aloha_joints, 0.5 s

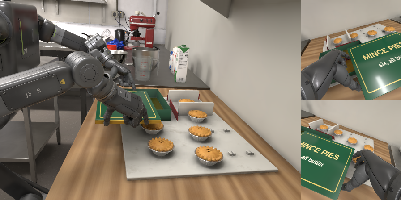R joints 4 66 2 117 74 -62 32, 423 -321 96, 0 42 -91, 100 1 1, 69, tips 13 -9 122, 15 106 123, 6 44 74, -10 41 65, -22 39 59. L joints 66 29 -75 123 34 -81 97, 419 -25 97, 1 -42 -91, -100 -2 0, 68, tips 15 12 123, 15 -99 125, 6 -44 75, -10 -40 66, -22 -39 60. Torso joints 316. Base. Camera 380 -929 375, 17 93 -33, 99 -15 7
[1.145, 0.507, -1.304, 2.146, 0.598, -1.412, 1.695, 0.71, 0.015, 0.012, 0.123, 0.015, -0.099, 0.125, 0.006, -0.044, 0.075, -0.010, -0.040, 0.066, -0.022, -0.039, 0.060, 0.076, 1.146, 0.040, 2.049, 1.292, -1.078, 0.558, 0.72, 0.013, -0.009, 0.122, 0.015, 0.106, 0.123, 0.006, 0.044, 0.074, -0.010, 0.041, 0.065, -0.022, 0.039, 0.059, 0.316, 0.000, 0.000, 0.000]

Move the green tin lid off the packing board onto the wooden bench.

[1.114, 0.305, -1.402, 2.278, 0.470, -1.662, 1.899, 0.54, 0.021, 0.010, 0.124, 0.017, -0.094, 0.126, 0.006, -0.044, 0.075, -0.010, -0.040, 0.067, -0.021, -0.039, 0.060, -0.451, 0.990, 0.651, 2.168, 1.416, -1.195, 0.339, 0.55, 0.019, -0.008, 0.123, 0.018, 0.096, 0.126, 0.006, 0.044, 0.074, -0.010, 0.041, 0.066, -0.021, 0.040, 0.059, 0.318, 0.000, 0.000, 0.000]
